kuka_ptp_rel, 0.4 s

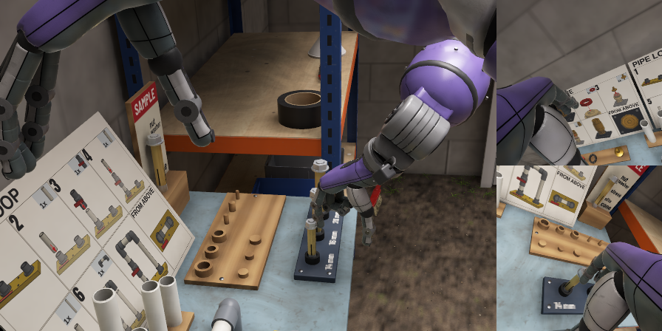R joints 80 96 -77 141 -144 78 -78, 354 -383 89, 0 0 -100, 71 -70 0, 49, tips 15 2 124, 15 89 125, 6 43 74, -10 40 66. L joints 141 11 -78 62 -104 94 -130, 602 4 448, 0 0 -100, -100 0 0, 96, tips 15 12 123, 21 -106 124, 4 -106 125, -13 -107 122. Torso joints 434. Base. Camera 527 355 597, -4 -89 -45, -99 8 -7

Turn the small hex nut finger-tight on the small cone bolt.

R: PTP_REL {A1 0.25, A2 -2.08, A3 0.75, A4 -1.11, A5 0.51, A6 1.35, A7 -0.30}
R: GRIP(51.4)
R: SET_index({index_x 0.2, index_y 1.3, index_z 0.1})
L: PTP_REL {A1 -0.02, A2 -0.03, A3 -0.01, A4 -0.09, A5 -0.01, A6 -0.03, A7 -0.05}
